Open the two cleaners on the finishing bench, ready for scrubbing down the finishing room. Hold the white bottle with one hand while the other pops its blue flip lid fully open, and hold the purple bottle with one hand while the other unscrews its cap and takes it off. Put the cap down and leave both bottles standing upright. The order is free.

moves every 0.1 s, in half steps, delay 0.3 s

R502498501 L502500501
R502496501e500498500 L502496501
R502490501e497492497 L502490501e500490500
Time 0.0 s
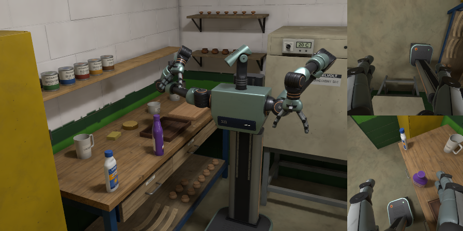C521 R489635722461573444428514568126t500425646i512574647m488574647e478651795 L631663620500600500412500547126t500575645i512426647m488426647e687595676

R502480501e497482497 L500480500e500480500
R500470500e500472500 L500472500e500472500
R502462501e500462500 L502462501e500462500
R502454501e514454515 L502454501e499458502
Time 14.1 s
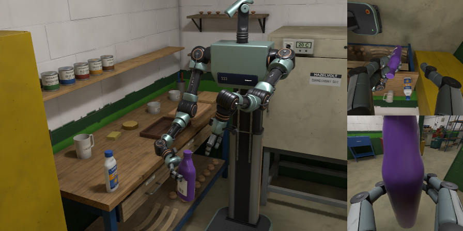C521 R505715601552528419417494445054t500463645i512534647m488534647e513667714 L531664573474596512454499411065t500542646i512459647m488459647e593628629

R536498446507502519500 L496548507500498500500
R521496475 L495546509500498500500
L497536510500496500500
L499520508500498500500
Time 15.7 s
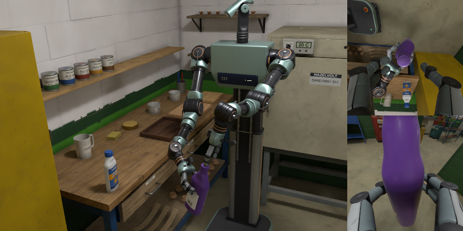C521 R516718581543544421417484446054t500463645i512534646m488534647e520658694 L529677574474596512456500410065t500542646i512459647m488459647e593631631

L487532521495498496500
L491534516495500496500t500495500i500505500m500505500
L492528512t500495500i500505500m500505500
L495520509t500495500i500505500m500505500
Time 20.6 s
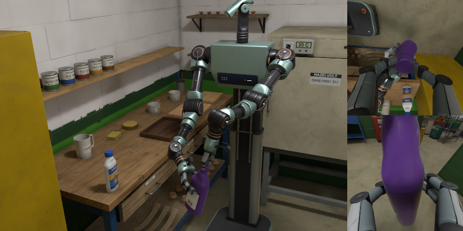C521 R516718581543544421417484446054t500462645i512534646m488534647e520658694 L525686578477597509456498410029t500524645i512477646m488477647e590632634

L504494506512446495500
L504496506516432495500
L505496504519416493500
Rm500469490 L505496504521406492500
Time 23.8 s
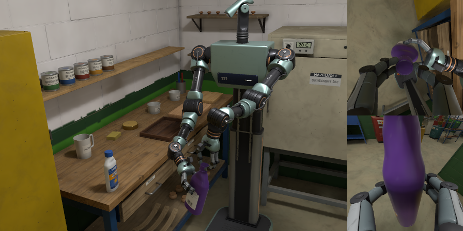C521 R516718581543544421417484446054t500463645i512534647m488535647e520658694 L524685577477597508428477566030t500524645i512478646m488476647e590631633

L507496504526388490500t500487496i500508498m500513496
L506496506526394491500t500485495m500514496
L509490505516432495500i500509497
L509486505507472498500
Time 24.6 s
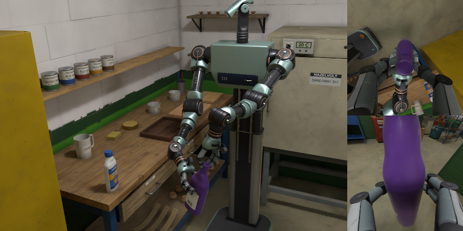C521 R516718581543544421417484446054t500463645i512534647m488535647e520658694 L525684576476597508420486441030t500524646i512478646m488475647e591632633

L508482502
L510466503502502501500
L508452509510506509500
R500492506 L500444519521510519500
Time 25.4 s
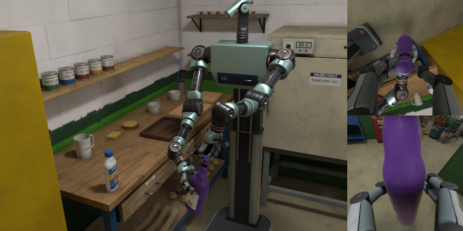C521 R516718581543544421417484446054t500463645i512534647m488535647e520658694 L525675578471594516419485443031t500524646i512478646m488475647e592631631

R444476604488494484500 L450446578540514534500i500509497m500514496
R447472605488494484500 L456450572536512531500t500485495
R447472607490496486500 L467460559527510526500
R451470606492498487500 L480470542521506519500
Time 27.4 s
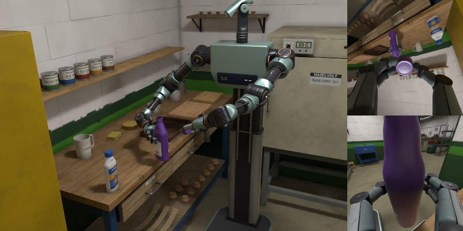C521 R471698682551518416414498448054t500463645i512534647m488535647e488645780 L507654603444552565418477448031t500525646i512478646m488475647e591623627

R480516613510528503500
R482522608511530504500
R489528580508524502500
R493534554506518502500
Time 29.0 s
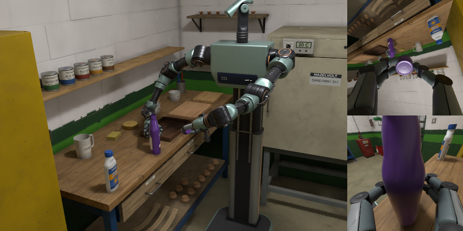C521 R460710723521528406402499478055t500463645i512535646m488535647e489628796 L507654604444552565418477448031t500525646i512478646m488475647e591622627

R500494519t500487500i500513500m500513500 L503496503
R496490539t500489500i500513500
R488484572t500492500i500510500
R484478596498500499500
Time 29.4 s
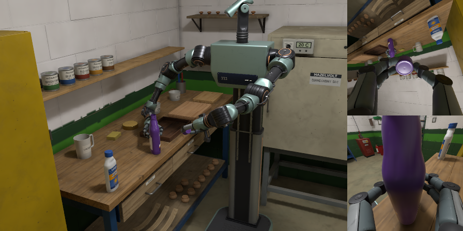C521 R460711724520529406402499479061t500459645i512538647m488538647e489628796 L507654603444552565418477448031t500525646i512478646m488475647e591622627

R498476611492504499500m500501500
R523476604483508501500
R570478569469516505500
R614478526457522509500
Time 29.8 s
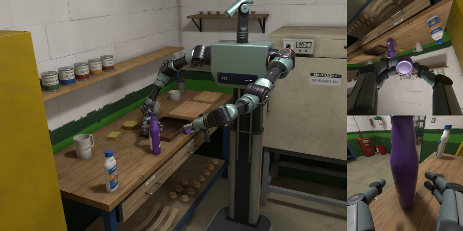C521 R458708737520529406402499479083t500449645i512550647m488550647e488624797 L507654604444552565418477448031t500525646i512478646m488475647e591622627

R633476486452522512500
R627472459455520515500
R607468427462516519500
R589466405465512523500
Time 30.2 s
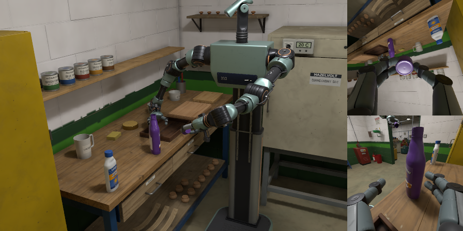C521 R469704751510510401401493489084t500449645i512550647m488550647e499626804 L507654604444552565418477448031t500525646i512478646m488475647e591622627

R568466387471508524500
R551466380475508526500
R538466374477508526500
R528468374479506527500
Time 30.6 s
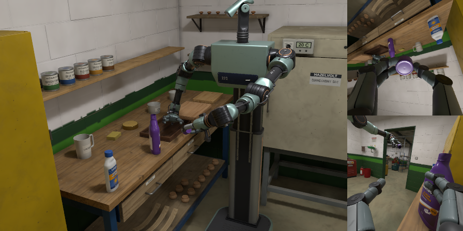C521 R492697738498482402402480506084t500449645i512550647m488550647e517633808 L508654604444552565418477448031t500525646i512478646m488475647e591622627

R519468369478504529500
R513468368479504531500
R507470368484504531500
R503468367484504531500
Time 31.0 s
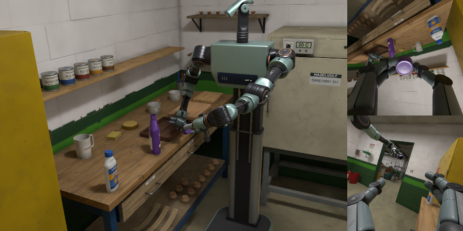C521 R500690713496464407408464517084t500449645i512550647m488550647e526644803 L507654604444552565418477448031t500525646i512478646m488475647e591622627

R500468370486504531500
R500466370487504534500
R497466371489504534500
R493464370489504534500
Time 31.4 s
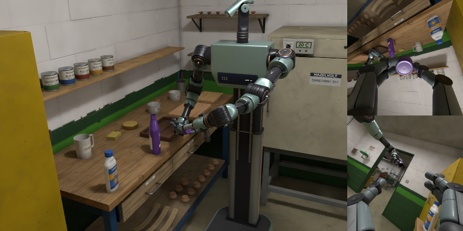C521 R501684686502451413419448527084t500449645i512550647m488550647e530659788 L507654604444552565418477448031t500525646i512478646m488475647e591622627

R492462369491502535500
R493460372493502536500
R494460376497502537500
R494454374496502539500
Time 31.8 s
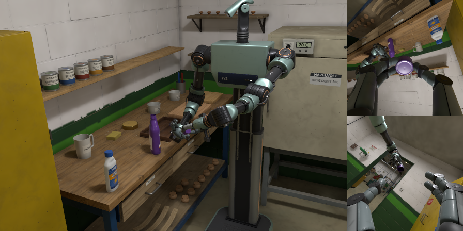C521 R501677659512445418434434535084t500449645i512550647m488550647e529670767 L507654604444552565418477448031t500525646i512478646m488475647e591622627

R497454377497500537500
R504450382497500535500
R519454407499502523500
R531460436501502511500
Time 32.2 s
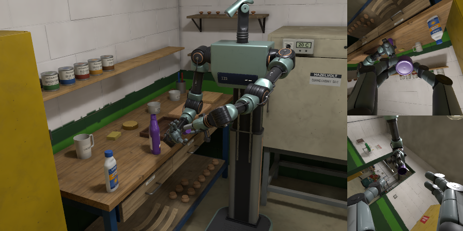C521 R499668632525445420453421539084t500449645i512550647m488550647e523674744 L507654603444552565418477448031t500525646i512478646m488475647e591622627

R534466460
R527472475
R514484488
R505494497
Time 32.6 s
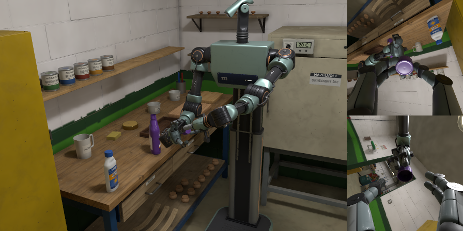C521 R502660611534449421468415541084t500449645i512550647m488550647e522672726 L507654603444552565418477448031t500525646i512478646m488475647e591623627

hold
hold
hold
hold
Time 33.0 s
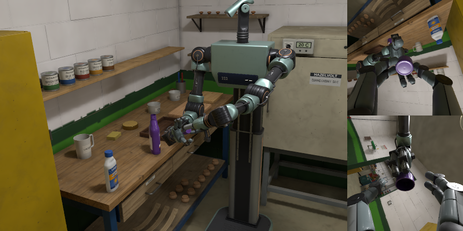C521 R505656608534449421468415541084t500449645i512550647m488550647e524672723 L508654603444552565418477448031t500525646i512478646m488475647e591623627

R504498501
hold
R504498501
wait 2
R501498503499500502500t500505500i500496500m500496500
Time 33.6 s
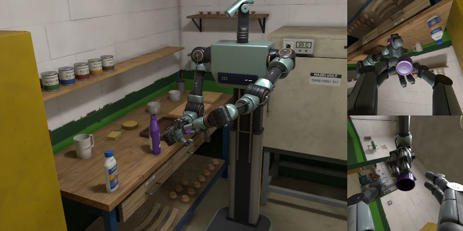C521 R505656608534449421468415541084t500449645i512550647m488550647e524672723 L507654603444552565418477448031t500525646i512478646m488475647e591623627

R499500502t500506500i500495500
Rm500496500
Ri500495500m500496500
Ri500495500m500495500
Rt500501500i500495500
Rt500502500i500495500m500495500
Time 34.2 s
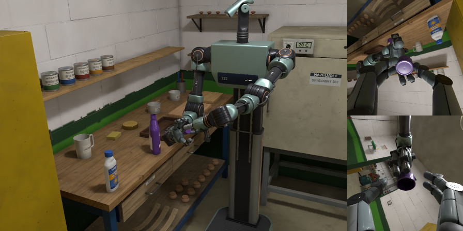C521 R505657608534449421469414541075t500454645i512546647m488547647e523672723 L507654603444552565418477448031t500525646i512478646m488475647e591623627

Rt500505500i500495500m500495500
Rt500505500i500495500m500495500
Rt500505500i500495500m500495500
Rt500505500i500495500m500495500
Rt500505500i500495500m500495500
Rt500505500i500495500m500495500
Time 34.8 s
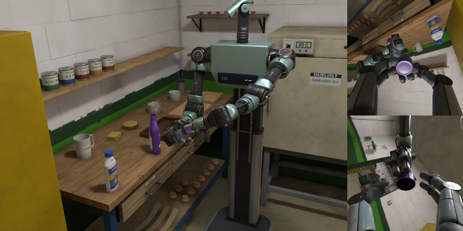C521 R505657608534449421469414541063t500458645i512538647m488539647e523672723 L507654603444552565418477448031t500525646i512478646m488475647e591623627

Rt500505500i500495500m500495500
Rt500505500i500495500m500495500
Rt500505500i500495500m500494500
Rt500505500i500495500m500494500
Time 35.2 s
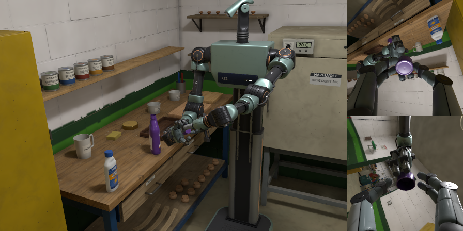C521 R505657608534449421469414541052t500464645i512533647m488534647e523672723 L507654603444552565418477448031t500525646i512478646m488475647e591623627

Rt500505500i500495500m500494500
Rt500505500i500495500m500494500
Rt500505500i500494500m500498500
Rt500505500i500500499m500500499
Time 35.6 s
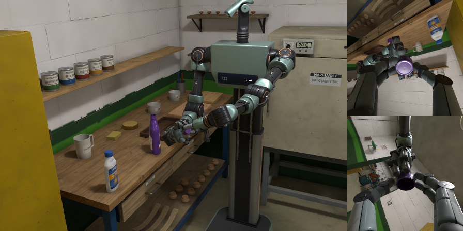C521 R505657608534449421469414541041t500469645i512527647m488528647e523672723 L507654603444552565418477448031t500525646i512478646m488475647e591623627

Rt500505498i500495498m500494498 Lt500488496i500505499m500512496
Rt500510497i500491497m500489497
Rt500510496i500489497m500488497
Rt500510497
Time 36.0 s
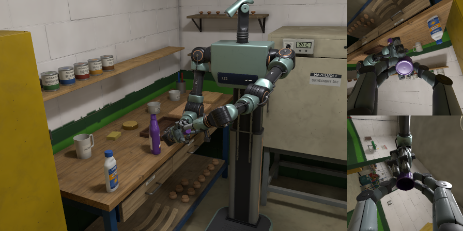C521 R505657608534449421469414541034t500474646i512525647m488526647e523672723 L507654603444552565418477448031t500525646i512478646m488475647e591623627

Lt500487496i500507498m500513496
Ri500491498 Lt500490497i500505499m500510497
Lt500497499i500502500m500503499
L506496502t500501500i500499500m500499500
Lt500502500i500498500m500498500
Lt500503500i500496500m500497500
Lt500504500i500495500m500496500
Lt500512500i500486500m500489500
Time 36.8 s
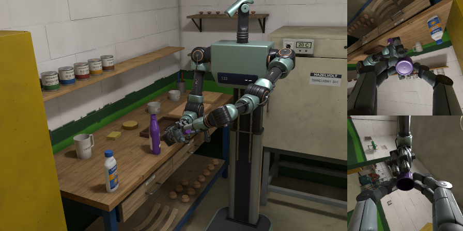C521 R505656608534449421469414541032t500474645i512523646m488524647e523672723 L507654603444552565418477448034t500526646i512476647m488474647e591622627

R497502510 L508494501t500516500i500483500m500485500
R488510517502498501500 L513490494
R476520530503498505500 L519484487
R464526539507496511500 L523478482
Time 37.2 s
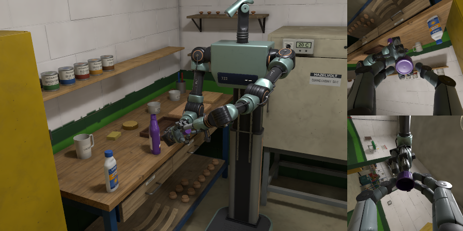C521 R505657608534449421469414541032t500474645i512523646m488524647e523672723 L508654603444552565418477448048t500533646i512468647m488467647e591622627

R450526545522492530500 L526476479
R439522546539486550500 L526478479
R432518548550484560500 L522482484
R428518553554486561500 L516484488
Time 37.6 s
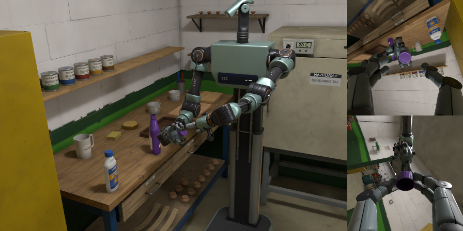C521 R499662614539455420472411537032t500474645i512523646m488524647e519672727 L511651599444552565418477448069t500544646i512457647m488457647e592621625

R424524560556490556500
R419528570559494552500 L508494501
R419534577555500545500
R419538581551504537500
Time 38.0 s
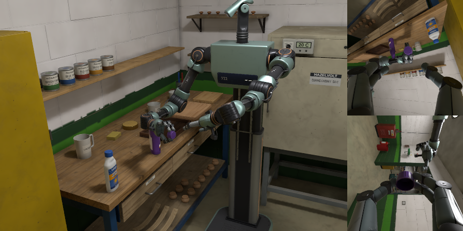C521 R485668624556505417511401501032t500474645i512523646m488524647e499666738 L514648595444552565418477448069t500544646i512457647m488457647e594617622

R423542582547506530500
R423544584545508525500
R425546583541512522500t500512497
R425548583538514520500t500511497m500491498
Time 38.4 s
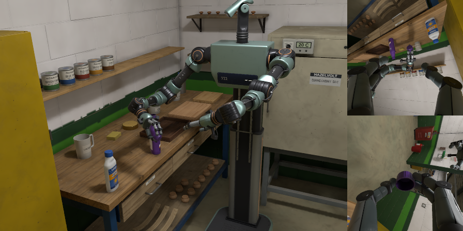C521 R465678642546555430540417461032t500474645i512523646m488524647e481652751 L514648595444552565418477448069t500544646i512457647m488457647e594616622

R429548584536514520500
R430548587534514519500
R430548587534516519500
R430548589531516521500
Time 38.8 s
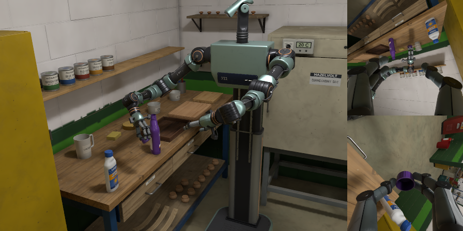C521 R451688657532576443546435439032t500474645i512523646m488524647e477646757 L514648595444552565418477448069t500544646i512457647m488457647e594616622

R432548587529516520500m500490497
R429550591529518522500
R431550589526518523500
R436548589524516524500
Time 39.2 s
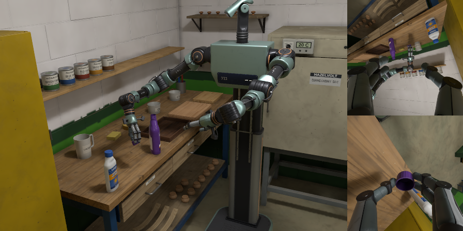C521 R435698676515590460546457422032t500474645i512523646m488524647e474640762 L514648595444552565418477448069t500544646i512457647m488457647e594616622

R437550593523516526500m500491498
R440550590521516526500m500490497
R442558589521514528500t500513496i500490497m500489497
R450562578517512526500t500515495i500488496m500488496
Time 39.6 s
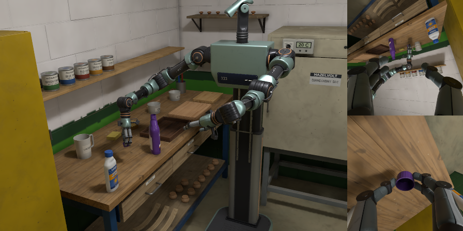C521 R420710694496597476540480411032t500474645i512523646m488523647e474638767 L514648595444552565418477448069t500544646i512457647m488457647e594616622

R468570553511508518500m500487496
R487568521t500516495
R502556501
R506536496t500513496i500490498m500489497
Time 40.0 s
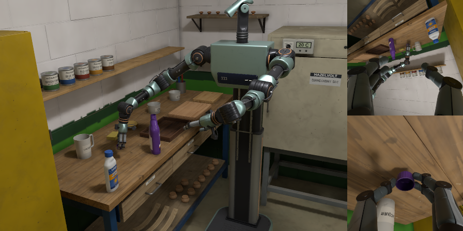C521 R407723712478597491533499406032t500474645i512523646m488523646e476640769 L514648595444552565418477448069t500544646i512457647m488457647e594616622

R505516497t500512497i500492498m500491498
Rt500511497
hold
hold
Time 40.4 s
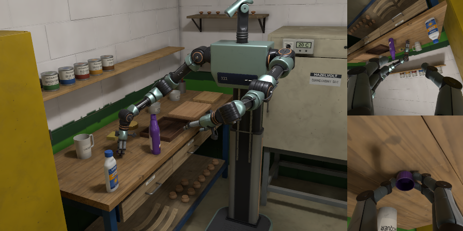C521 R406733713476597491533500406032t500474645i512523646m488523646e480647763 L514648595444552565418477448069t500544646i512457647m488457647e594616622

hold
hold
R503496499
R503496499 L507498504
R503496499 L507498504
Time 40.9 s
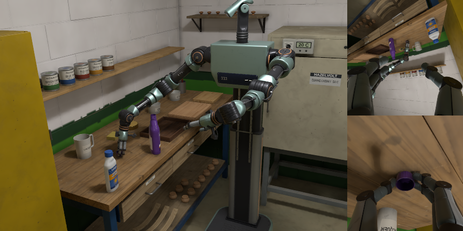C521 R406734713476597491533500406032t500474645i512523646m488524647e480648763 L514648595444552565418477448069t500544646i512457647m488457647e594616622

hold
hold
hold
Rt500506499i500496499m500495499 L506502502493506510500t500497500i500502500m500502500
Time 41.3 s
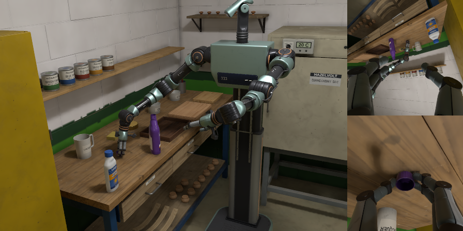C521 R406734712476597491533500406032t500474645i512523646m488524647e480648762 L514648595444552565418477448069t500544646i512457647m488457647e594617622

Rt500501500i500499500m500499500 L508506501484512524500t500487498i500510499m500510499
Rt500499500i500502500m500502500 L511510497475520538500t500496500i500504500m500504500
Rt500497500i500503500m500503500 L514512496466524546500t500485498i500512499m500512499
Rt500496500i500504500m500504500 L514512496460526552500t500505501i500497501m500497501
R504494501t500492500i500509500m500509500 L515514499458526558500i500496500
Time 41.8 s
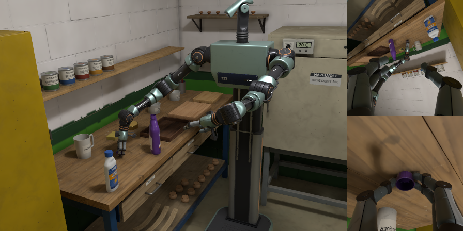C521 R406734712476597491533500406033t500473646i512523647m488524647e480648762 L514649595443551565418468452064t500540645i512459646m488459646e595618622

R501476503t500485500i500516500m500516500 L515514499456526557500
R502456501t500478500i500523500m500522500 L515516499454524557500i500497500m500497500
R504432487500494500500t500480500i500522500m500521500 L513514498453522556500
R507418466500484500500 L515516499451520556500
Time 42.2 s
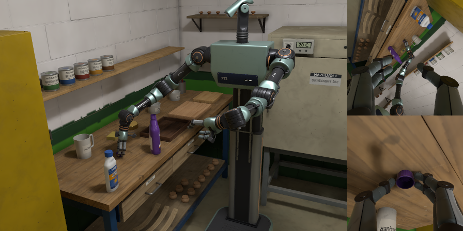C521 R406733712476597491533500406042t500469646i512528647m488528647e480648762 L516652594437546563430431480057t500537646i512463647m488463647e598626623

R507420431497470501500 L516514497448520557500
R513436401493462502500m500503499 L516514497449518555500
R515444381491456503500 L516514497447516554500
R517450382490456505500 L515516499445514554500
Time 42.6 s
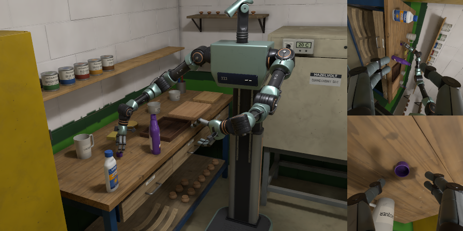C521 R406721709476597490538500407087t500447646i512551647m488551647e477642767 L518655593430540559463409517063t500541646i512460647m488460647e602635626

R519450382487456506500 L516514501443512553500
R520450385486458510500 L518512504442510551500
R522450385486460512500 L520512504442508551500
R525450384485462514500 L520512504440508548500
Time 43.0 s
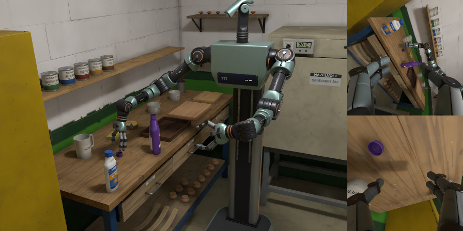C521 R409710687479595478563496422091t500445646i512554647m488554647e476645758 L521658592422532554502416554063t500541646i512460647m488460647e607643629

R525450388485464514500 L518512502441506546500
R524452392485466514500 L516512503444504543500
R521460414487474513500 L514510502454502533500
R515470440493482510500 L511504504467500523500
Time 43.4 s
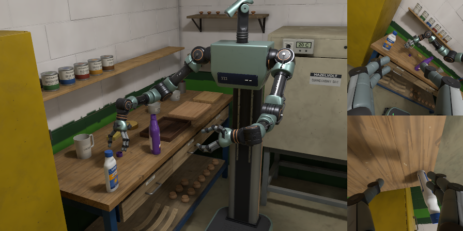C521 R413700662480591463583496444092t500445646i512554647m488554646e477649744 L524661592415525547531450581063t500541646i512460647m488460647e612651634

R510482470496490507500 L507500504481500513500
hold
hold
R501498503
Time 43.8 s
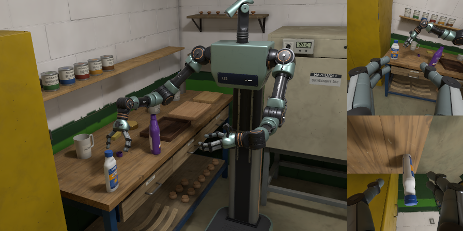C521 R416692643480586452592500462092t500445646i512554647m488554646e479651732 L526663592411518541540489591063t500541646i512460647m488460647e616656638

hold
hold
L503498499
hold
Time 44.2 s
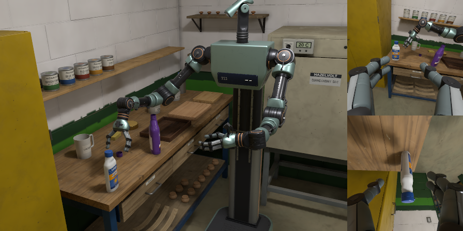C521 R417691642480585451593500463092t500445646i512554647m488554646e480651732 L526663592410518541540492591063t500541646i512460647m488460647e616656639

hold
hold
R499510491496500501500t500507500i500496500m500495500
R496524480491500503500
R492542466484500505500i500496500m500495500
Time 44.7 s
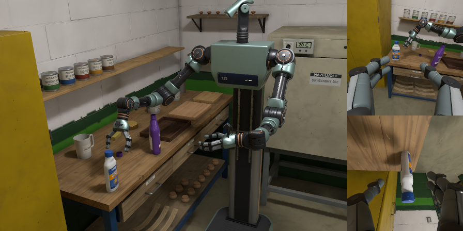C521 R417691642480585451593500463092t500445646i512554647m488554646e480651732 L526663592410518541540492591063t500541646i512460647m488460647e616656638

R489554456479500508500t500502500i500496500m500495500
R486562451476500509500i500496500m500495500
R487562450476500509500i500496500m500495500
R488556452478500510500t500502500i500495500m500495500
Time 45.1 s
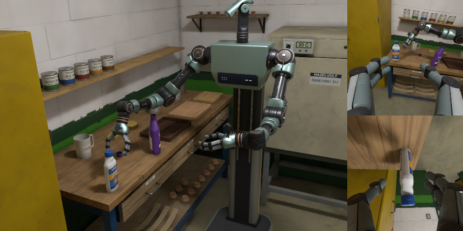C521 R415696638479581446593500463082t500451646i512551647m488550646e481652729 L526663592410518541540492591063t500541646i512460647m488460647e616656638

R490548459480500508500t500503500i500495500m500495500
R495534471486500506500t500503500i500495500m500495500
R497520484492502506500t500503500i500495500m500495500
R502508494t500503500i500495500m500495500
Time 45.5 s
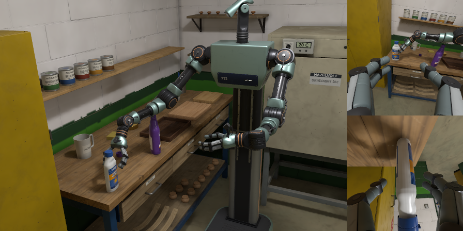C521 R412709627475570433593499464077t500452646i512546647m488544646e484652720 L526664592410518541540492591063t500541646i512460647m488460647e616656638

Rt500503500i500495500m500495500
R503496503t500504500i500495500m500495500
Rt500505500i500495500m500495500
Rt500505500i500495500m500495500
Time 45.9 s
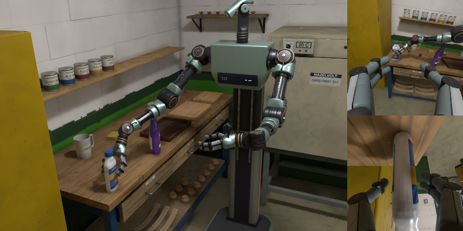C521 R410715622472564429593500463066t500456646i512540647m488538646e484649713 L526664592410518541540492591063t500541646i512460647m488460647e616656638

Rt500505500i500495500m500495500
R504496501t500505500i500495500m500495500
Rt500505500i500495500m500495500
Rt500505500i500495500m500495500
